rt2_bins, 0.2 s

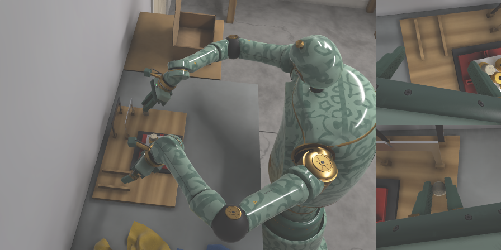R 657 -118 62, 55 19 -81, 33 -95 0, 22. L 617 209 120, 54 -18 -82, -31 -95 0, 110. Camera 392 960 1234, 6 -65 -75, -99 -15 6

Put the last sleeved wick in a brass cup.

0 128 128 142 128 128 130 255 128 128 128 128 128 128 0
